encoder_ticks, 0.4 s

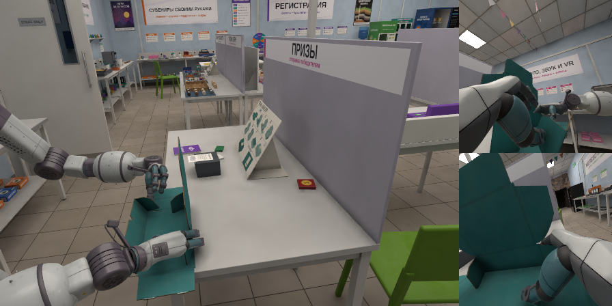R joints 32 29 -23 97 54 -29 32, 734 -100 808, 22 78 -59, 97 -13 19, 81, tips 25 7 154, 30 108 154, 6 109 155. L joints 35 27 -16 83 128 -66 -67, 646 104 867, -6 -90 -43, -45 41 -79, 56, tips 21 -19 153, 30 -96 155, 6 -96 154. Torso joints 493. Base. Camera 792 -832 1400, 13 91 -39, 99 -16 -3
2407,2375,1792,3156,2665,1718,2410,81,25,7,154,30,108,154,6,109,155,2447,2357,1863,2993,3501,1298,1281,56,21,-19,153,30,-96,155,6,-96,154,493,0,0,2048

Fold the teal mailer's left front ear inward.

2404,2367,1781,3134,2662,1762,2374,65,0,20,150,30,107,155,6,108,154,2437,2346,1853,3011,3493,1320,1279,56,22,-20,154,30,-96,155,6,-96,154,492,0,0,2048
